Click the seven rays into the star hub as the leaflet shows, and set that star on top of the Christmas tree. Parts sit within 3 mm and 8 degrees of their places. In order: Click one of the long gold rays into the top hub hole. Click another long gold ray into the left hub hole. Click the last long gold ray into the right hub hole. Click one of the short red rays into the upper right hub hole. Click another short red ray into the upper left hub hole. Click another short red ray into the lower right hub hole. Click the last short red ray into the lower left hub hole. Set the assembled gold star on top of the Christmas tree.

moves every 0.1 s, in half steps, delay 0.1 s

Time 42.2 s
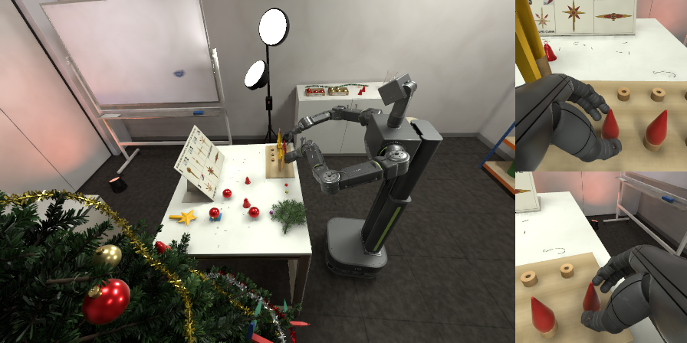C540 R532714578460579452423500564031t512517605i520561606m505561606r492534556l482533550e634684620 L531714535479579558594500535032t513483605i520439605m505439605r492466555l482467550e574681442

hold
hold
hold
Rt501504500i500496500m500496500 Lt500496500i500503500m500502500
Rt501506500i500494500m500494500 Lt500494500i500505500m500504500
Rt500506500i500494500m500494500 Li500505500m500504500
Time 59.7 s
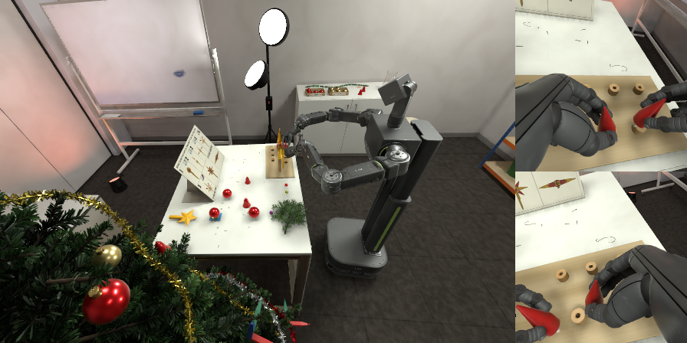C540 R533705558481561423417532545013t512526605i520551606m505553606r491535547l482535543e627685616 L536705540512559580595469508014t513473604i520448605m505446605r491465547l482465543e574677436

R507490475459512473500e491502493 L523490461534486461500e518518448
R507490475459512473500 L520488459534486461500
R507488475460512475500 L519490460534486462500
R507488475460512475500 L518490458533486463500
R506488476459512473500 L514490460533486463500
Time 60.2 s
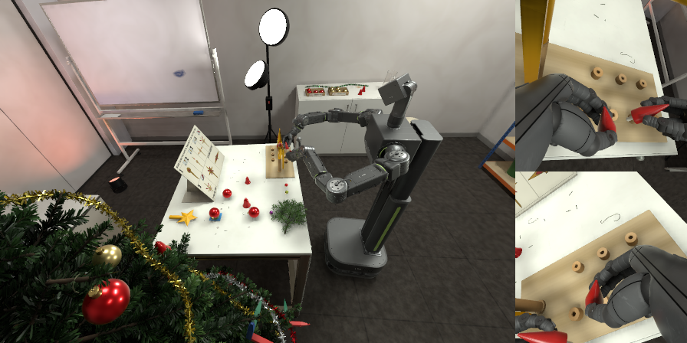C540 R534703553483541410428557539013t512526605i520551606m505553606r491535547l482535543e626686615 L539702533516536592582444507014t513473604i520448605m505446605r491465547l482465543e578681425

R504490477459510473500 L511488459532486461500
R503490475459510473500 L510488460534486461500
R503490475459510473500 L507488458534486462500
R502490473459512473500 L503490460533486463500
R502490473459512473500 L501490459533484463500
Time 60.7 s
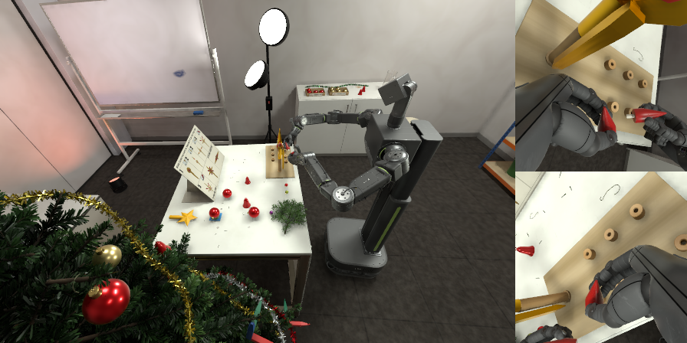C540 R534700548481517403443578525013t512526605i520551605m505553606r491535547l482535543e625689613 L540699526513511599564423500014t513473604i520448605m505446605r491465547l482465543e583685416

R500490474459512473500t503520492m499489495r500501499 L497490460533484463500
R500490474459510473500 L497490460534484462500
R498490475459510473500 L494490459534484462500
R498490473458510471500 L493490462535486464500e527514470
R497490475458510471500 L491490461535484464500
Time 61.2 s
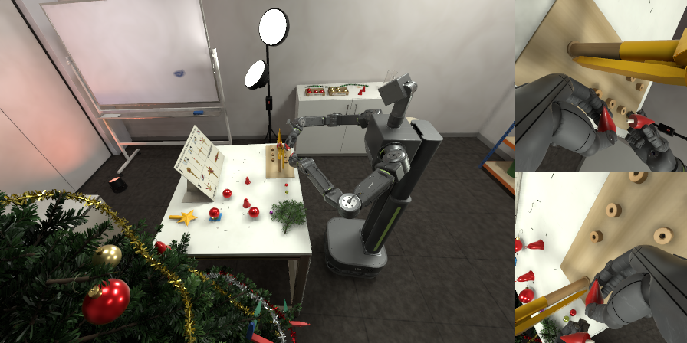C540 R533698544476496403458590507013t512526604i520551606m504553605r491536547l482535543e624693610 L539697519503489599545412489014t513473604i520448605m505446605r491465547l482465543e589688409

R496488474458508471500 L491490461533484465500
R494490474458508471500 L489492461533484463500
R494490474458508471500 L490490463534486462500
R492490475458508471500 L488490464535484464500
R492490475460508471500 L486490465535484464500
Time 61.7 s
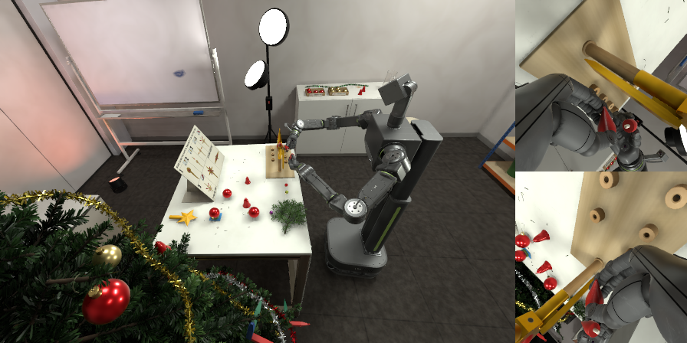C540 R531695539467472410478595479013t512526604i520551606m504553605r491536547l482535543e622698607 L535694511485466593522407470014t513473604i520448605m505446605r491465547l482465543e594692405

R490488474461508473500 L484492465535484464500
R490488474459508473500 L483490468535484464500t502482494i499510497m499510496r500499499
R490488474458508471500 L481490469535486464500
R488488475458508471500 L480490471536486466500
R490488474458508471500 L479490474536486466500
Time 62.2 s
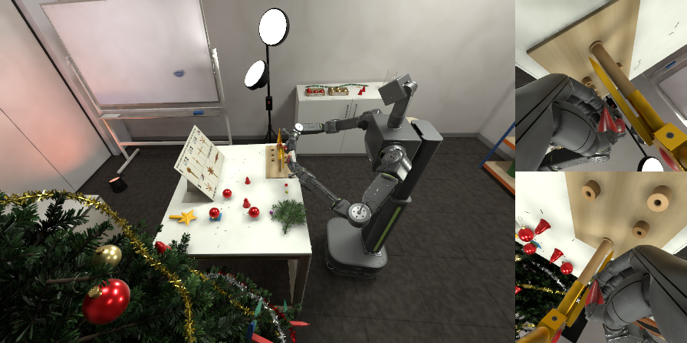C540 R528692534455456422493588454013t512526604i520551606m504553605r491536547l482535543e621702602 L530692504466452581504413450013t513473604i520448605m505446605r492464547l482465543e598696403

R488488475458508471500 L477490475536484466500
R488488475458506471500 L474490478536484466500
R488488475458506471500 L471492481536484466500
R489490478465506477500 L475492486531488470500
R494494485477504486500 L484494493520492481500
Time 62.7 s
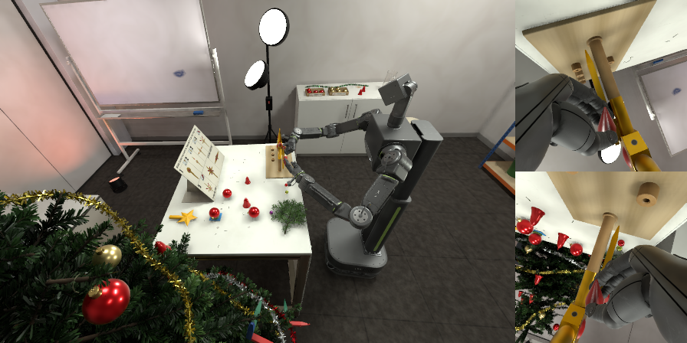C540 R524690530443446438506573432013t512526604i520551606m504553605r491536547l482535543e619707596 L524690500447445565491428431013t513473604i520449605m505446605r492464547l482465543e600702404

hold
hold
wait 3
R503498501
R503498503 L504498500
hold
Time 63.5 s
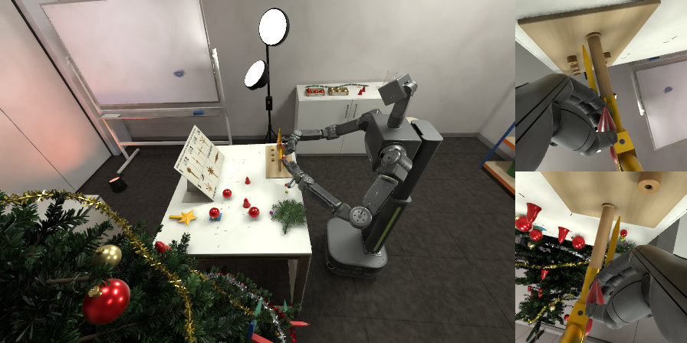C540 R524690529442445440506571430013t512526604i520551606m504553605r491536547l482535543e619708595 L523690500445445563490430429013t513473604i520449605m505446605r492464547l482465543e601703405

hold
L503498501
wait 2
R489492494501500497500t503520494i498488496 L490492506502500499500
R478488487500500496500 L477486512506498498500
R472484483 L472482516
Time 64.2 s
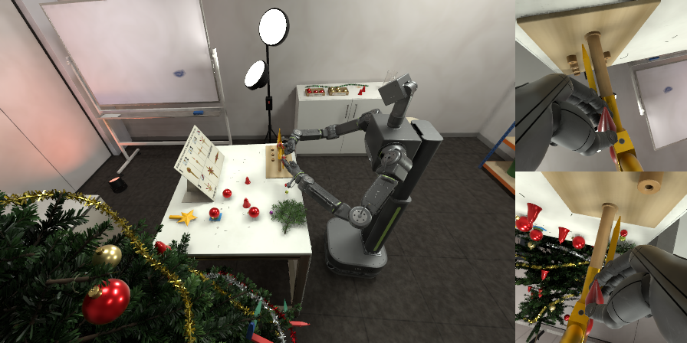C540 R522689529441446440507571430013t512526605i520550606m504552605r491536547l482535543e618707594 L522689500445445562490430429013t513473604i520449605m505446605r492464547l482465543e600703406

R478484483e473480487 L476484514
R488484486 L486484514
R496484489t502521492 L496486510502498499500
R501486491 L502486510
R503488490 L504488509
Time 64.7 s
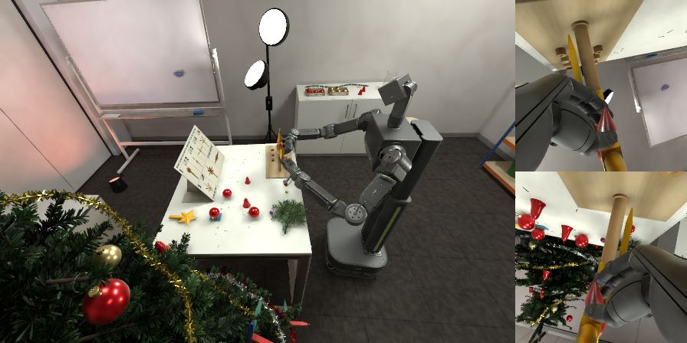C540 R519686526441446440508571430013t512525605i520550606m504552605r491536547l482535543e614704593 L519687503443444560490432427013t513473604i520449605m505446605r492464547l482465543e597702409

L503492507
hold
hold
hold
hold
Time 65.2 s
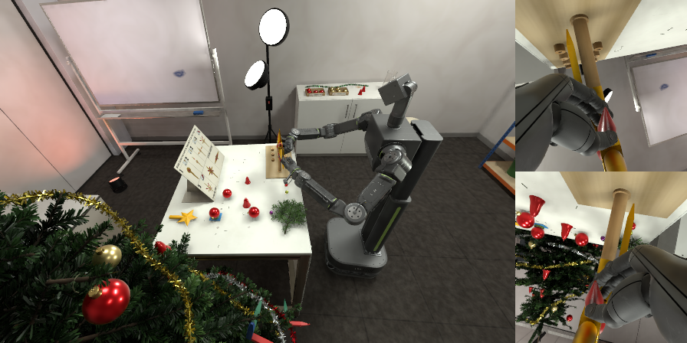C540 R519686525441446440508571430013t512525605i520550606m504552605r491536547l482535543e614704592 L519686504443444560490432427013t513473604i520449605m505446605r492464547l482465543e596701409

R504496499 L501496504
R503494497 L502494506
R503490492 L503490507
R503490492 L503490507
R503490492 L503490507
R503490492 L503490507
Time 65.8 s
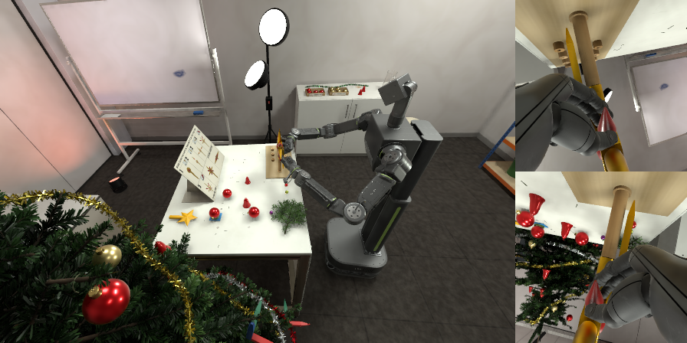C540 R519685524441446440508571430013t512525605i520550606m504552605r491536547l482535543e614704592 L518685504443444560490432427013t513473605i520449605m505447605r492464547l482465543e595700409

R503492492m501491497 L503492507
R503494492500500500500
R503500497 L503498503
R504504500i498491496m499493497 L504502500
R503506503 L503506497
